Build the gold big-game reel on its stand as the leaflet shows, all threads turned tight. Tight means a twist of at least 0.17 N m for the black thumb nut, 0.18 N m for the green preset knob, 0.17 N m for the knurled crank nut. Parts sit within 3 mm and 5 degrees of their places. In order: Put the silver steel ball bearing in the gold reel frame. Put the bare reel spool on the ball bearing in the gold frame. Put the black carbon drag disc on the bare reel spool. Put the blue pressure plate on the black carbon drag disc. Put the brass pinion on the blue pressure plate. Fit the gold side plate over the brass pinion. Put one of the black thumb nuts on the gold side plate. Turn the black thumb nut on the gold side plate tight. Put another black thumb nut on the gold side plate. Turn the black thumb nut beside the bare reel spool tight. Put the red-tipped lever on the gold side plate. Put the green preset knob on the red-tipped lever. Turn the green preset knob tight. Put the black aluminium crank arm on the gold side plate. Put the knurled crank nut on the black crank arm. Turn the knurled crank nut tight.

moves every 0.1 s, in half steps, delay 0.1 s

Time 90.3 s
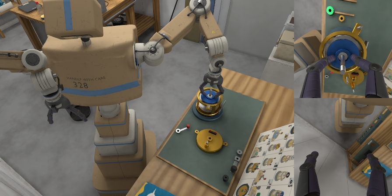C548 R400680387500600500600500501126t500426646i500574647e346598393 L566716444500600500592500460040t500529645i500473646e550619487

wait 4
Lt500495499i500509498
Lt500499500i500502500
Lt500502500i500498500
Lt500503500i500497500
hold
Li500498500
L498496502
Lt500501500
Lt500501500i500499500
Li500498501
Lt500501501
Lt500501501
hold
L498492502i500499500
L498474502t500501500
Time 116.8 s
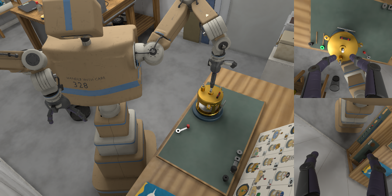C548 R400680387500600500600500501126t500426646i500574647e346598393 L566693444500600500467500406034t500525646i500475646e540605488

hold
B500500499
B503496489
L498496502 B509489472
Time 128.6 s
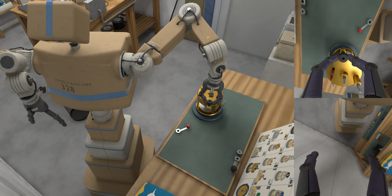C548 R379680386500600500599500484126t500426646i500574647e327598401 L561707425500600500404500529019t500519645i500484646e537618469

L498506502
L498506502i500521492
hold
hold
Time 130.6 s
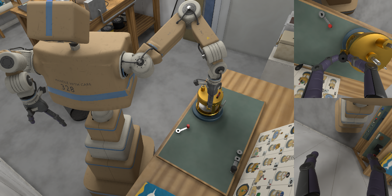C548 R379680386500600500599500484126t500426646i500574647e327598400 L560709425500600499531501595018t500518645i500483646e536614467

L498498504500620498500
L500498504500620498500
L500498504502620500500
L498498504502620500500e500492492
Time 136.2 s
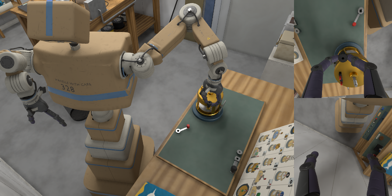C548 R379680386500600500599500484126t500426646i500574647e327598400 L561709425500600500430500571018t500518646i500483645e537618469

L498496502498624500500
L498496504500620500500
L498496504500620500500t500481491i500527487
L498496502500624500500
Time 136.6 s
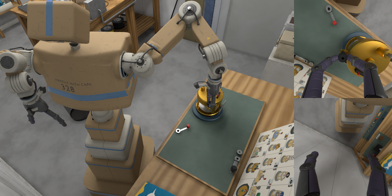C548 R379680386500600500599500484126t500426646i500574647e327598400 L561709425500600500508500600018t500517645i500482646e536615467

L498496502500622500500t500482492i500526488
L498496504500622498500i500525488e498492494
L498496504500620498500t500483493i500525489
L498496504500620500500
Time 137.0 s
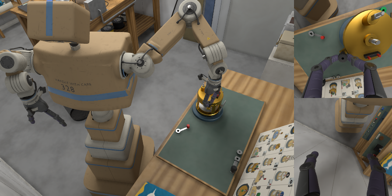C548 R379680385500600500599500484126t500426646i500574647e327598400 L561710425500600500581500558018t500517645i500482646e536612466

L498494504500622500500
L498496504500622500500
L498496504500624498500i500524490
L498496504500624498500t500484493i500523490e498494498
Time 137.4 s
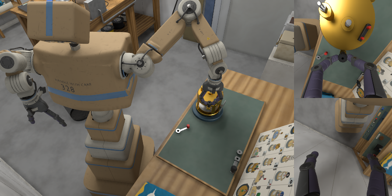C548 R379680385500600500599500484126t500426646i500574647e327598401 L561710425500600500598500478018t500517646i500482646e535610464

L500496504500622500500i500522490
L500496504500618500500e502502500
L500494504500620500500t500485494e502502502
L500494504500624498500e500504504
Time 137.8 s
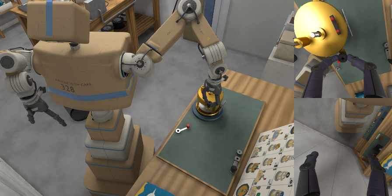C548 R379680386500600500599500484126t500426646i500574647e327598401 L560710425500600500548500412018t500517646i500482646e535608463

L500496504500622498500
L500496504500622500500e500500500
L500494504500622500500
L500496504500620500500t500488496i500516494e502502502
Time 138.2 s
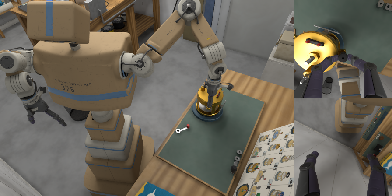C548 R379680386500600500599500484126t500426646i500574647e327598401 L560710425500600500465500406018t500518646i500483646e535609463

L500496504500602498500t500496498i500506498
L500494502500574500500t500501500i500499500e502504502
L500494502500518500500t500503500i500497500
L500496502498462500500t500503500i500496500
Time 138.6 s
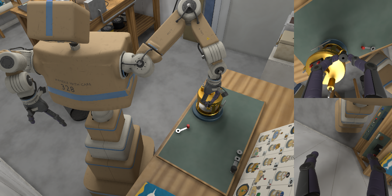C548 R379680386500600500599500484126t500426646i500574647e327598400 L560709425500600500412500452021t500520646i500482646e535609463

L498496502498416500500
L498498502500392500500i500499500
L498498502500380500500i500499500
L498498502500378500500t500501500
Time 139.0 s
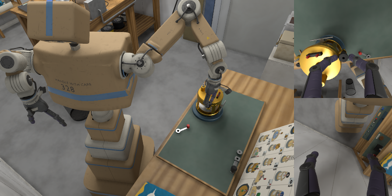C548 R379680386500600500599500484126t500426646i500574647e327598401 L561709425500600500443500418027t500523646i500479646e535610465

L498496502500380500500i500499501e506518508
L498496502500378500500
L498498502500378500500
L498498502500376500500i500499500
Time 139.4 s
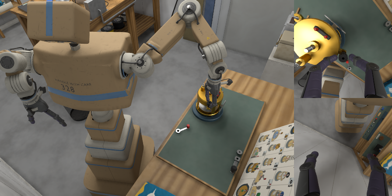C548 R379680386500600500599500484126t500426646i500574647e327598401 L561709425500600500525500403029t500523646i500478647e535613467

L498498502500380500500
L498496502500380500500e506516506
L498496502500376500500
L498498502500380500500
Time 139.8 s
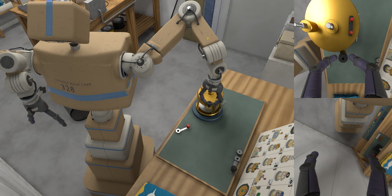C548 R379680385500600500599500484126t500426646i500574647e327598401 L561709425500600500590500456030t500523646i500477647e536616468

L498498502500378500500
L498496502500378500500
L500496502498378500500e504518506
L500498504498378500500e502506502
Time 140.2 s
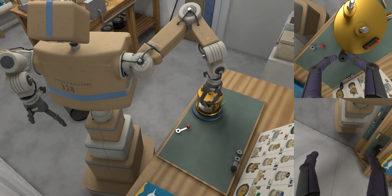C548 R379680386500600500599500484126t500426646i500574647e327598400 L560709425500600500592500539030t500523646i500477647e537618469

L500498502500378500500
L498496502500380502500
L498498500498380500500
L498496504500376500500
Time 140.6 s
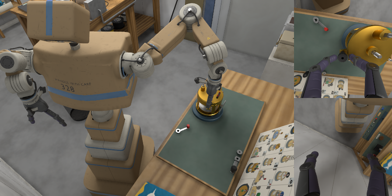C548 R379680386500600500599500484126t500426646i500574647e327598400 L561709425500600500532500595030t500523646i500477647e537619469

L498496504500378500500e498490494
L498496502500376500500
L498498502500378500500
L498498502498384500500t500494500i500505500
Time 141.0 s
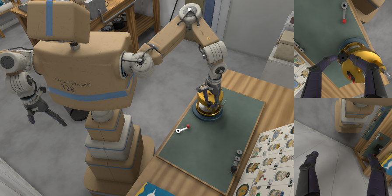C548 R379680386500600500599500484126t500426646i500574647e327598400 L561709425500600500448500585030t500523646i500477647e537619469

L500498502498398500500
L498496504500420500500i500505500
L498496502500456500500t500495498i500507498
L498496500500484500500t500488495i500517493
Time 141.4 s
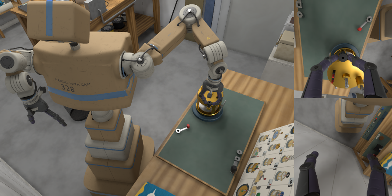C548 R379680386500600500599500484126t500426646i500574647e327598400 L561709425500600500405500531022t500519647i500480647e537620470

Lt500485493i500523490
Lt500486494i500520491
L498496502500506500500t500484493i500523490
L498496502500528500500t500483493
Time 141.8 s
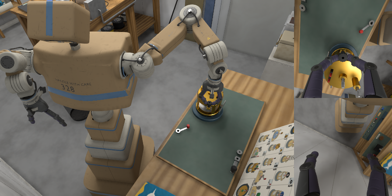C548 R379680386500600500599500484126t500426646i500574647e327598400 L561709425500600500403500524019t500518646i500482646e537620470

L498496502500554500500i500524489
L498496502498586500500
L498496502498608500500
L498496502500620500500
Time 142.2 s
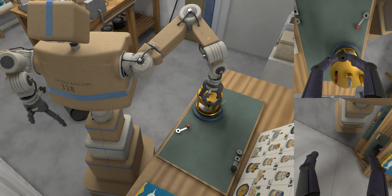C548 R379680386500600500599500484126t500426646i500574647e327598400 L561709425500600500417500556018t500517646i500482646e537619469

L498496502500620498500
L498496502500622500500
L498496502500624500500i500523490
L498496502500622500500
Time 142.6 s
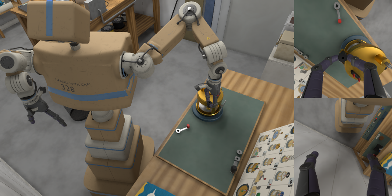C548 R379680385500600500599500484126t500426646i500574647e327598400 L561709425500600500486500599018t500517646i500482646e536616468

L498496504500622500500e498492496
L498496504500624500500
L498496504500620498500t500485494
L498496504500624498500
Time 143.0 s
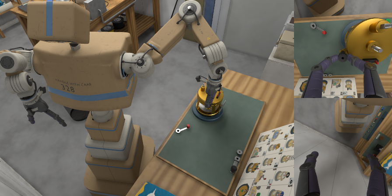C548 R379680385500600500599500484126t500426646i500574647e327598401 L561710425500600500566500575018t500517646i500482646e536614467

L498496504500622500500
L498496504500622500500i500522491
L498496504500622498500
L498494506500624498500e498492492
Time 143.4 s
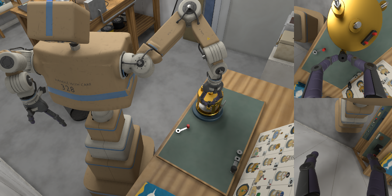C548 R379680385500600500599500484126t500426646i500574647e327598401 L561710425500600500600500500018t500517646i500482646e535611465

L500494506500620500500
L500496506500622500500e500494496
L500496506500622498500t500486495i500520492e500496498
L500496504500624498500t500487495e500500500
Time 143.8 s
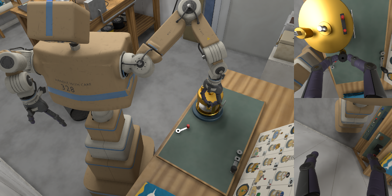C548 R379680385500600500599500484126t500426646i500574647e327598401 L560709425499600500565500424018t500517646i500482646e535609464

L500496504500622498500i500519492e500500498
L500496504500622498500t500487495i500518493e500500498
L502494504500620500500t500488495i500517493e500500500
L502494504500622500500e500502500
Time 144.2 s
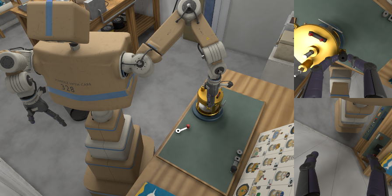C548 R379680386500600500599500484126t500426646i500574647e327598401 L560710425500600500485500401019t500518646i500483646e535609464

L500496502500618498500t500491497i500513496
L500496502500602498500t500497499i500504499e502500498
L500494502500574500500t500501500i500499500
L500496502500516500500t500503500i500497500
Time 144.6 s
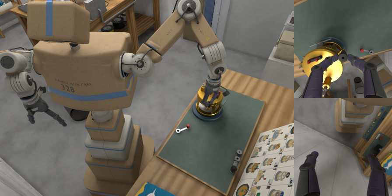C548 R379680386500600500599500484126t500426646i500574647e327598401 L560709425500600500418500443020t500518646i500482646e534608463

L500496502498462500500t500503500i500496500
L498496502498416500500
L498496502500392500500e506516510
L498498502500382500500t500501500
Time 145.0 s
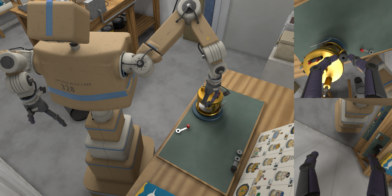C548 R379680385500600500599500484126t500426646i500574647e327598400 L561709425500600499428500430027t500522646i500479647e535609464

L500498502500380500500
L498498504500378500500
L498496502500378500500i500499500
L498496502500380500500e506518508
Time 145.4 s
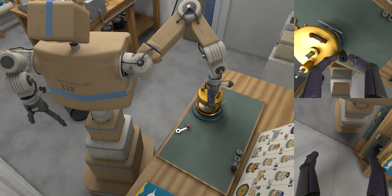C548 R379680386500600500599500484126t500426646i500574647e327598400 L561709425500600500505500400028t500523646i500478647e535612466

L498498502500378500500
L498498502500378500500
L498498502500376500500
L498496502500378500500
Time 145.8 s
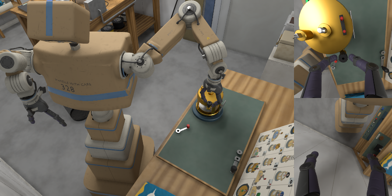C548 R379680386500600500599500484126t500426646i500574647e327598400 L561709425500600500578500438029t500523646i500477647e536615468

L498496502500380500500
L498498502500378500500e506518506
L498498502500380500500
L500498502498378500500
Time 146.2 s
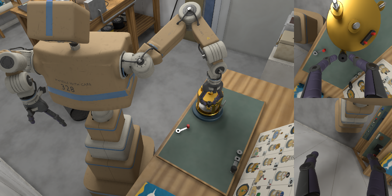C548 R379680386500600500599500484126t500426646i500574647e327598400 L560709425500600500598500518029t500523646i500477647e537618469

L500496502498378500500e500500500
L498496502500378500500
L498496502500378502500
L498498502500378500500
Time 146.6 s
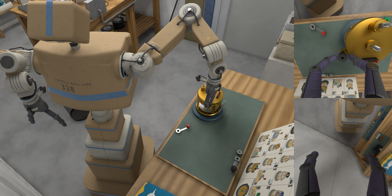C548 R379680386500600500599500484126t500426646i500574647e327598400 L561709425500600500551500586029t500523646i500477647e537619469

L498498504500380500500
L498496502500380500500e498490496
L500496502498378500500
L498496502500378500500
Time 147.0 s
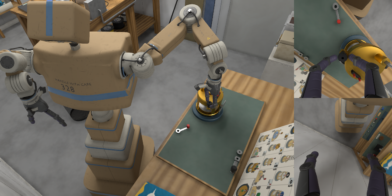C548 R379680386500600500599500484126t500426646i500574647e327598400 L561709425500600500468500595029t500523646i500477647e537619469

L498498502498382500500t500495500i500505500
L498498502500398500500
L500498504500422500500i500505500
L500496502500456500500t500495498i500507498
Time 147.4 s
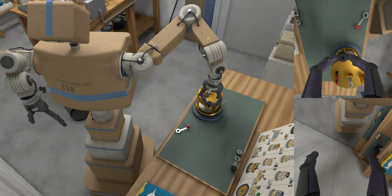C548 R379680386500600500599500484126t500426646i500574647e327598401 L561709425500600500410500543023t500520646i500480647e537620470

Lt500487495i500517493
Lt500482492i500524489
Lt500484493i500520491
L498496500498504500500t500483493i500520491
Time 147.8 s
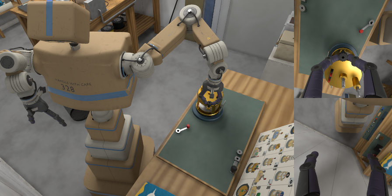C548 R379680386500600500599500484126t500426646i500574647e327598400 L561709425500600500403500525019t500518646i500483646e537621470

L498496500498526500500i500521491
L498496500500554500500t500482493i500523490
L498496500500588498500
L498496500500610498500t500483493i500522490
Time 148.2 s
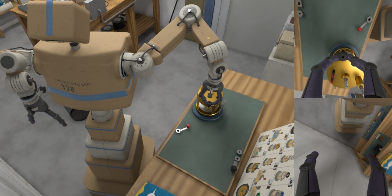C548 R379680386500600500599500484126t500426646i500574647e327598401 L561709425500600500409500541018t500518646i500483646e537620470

L496496500500620500500t500484493i500521491
L496496500500622500500t500485494i500520492
L496496500500624500500t500486494
L496496502500622500500i500519492
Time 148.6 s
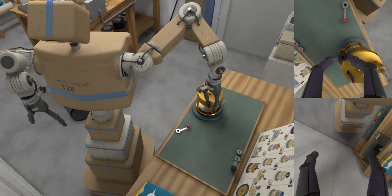C548 R379680386500600500599500484126t500426646i500574647e327598401 L561709425500600500466500594018t500517646i500483646e537617468

L494496502500624500500
L494496504500622500500
L496496504502622500500e500490494
L496496504502622500500
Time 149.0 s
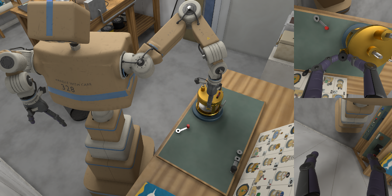C548 R379680385500600500599500484126t500426646i500574647e327598401 L561709425501600499549500587018t500517646i500482646e536614467

L496496506502622500500
L496496506500624500500
L496496508500624500500
L498496508502624500500
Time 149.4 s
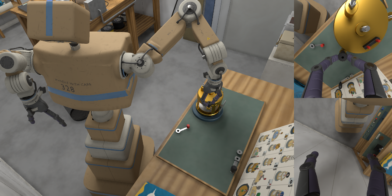C548 R379680385500600500599500484126t500426646i500574647e327598400 L561709424500600499598500521018t500517646i500482646e535612465

L498496508502624500500
L500496508500622498500e496492496
L500496508500622498500e498498500
L500496508500624498500i500521491e500500498
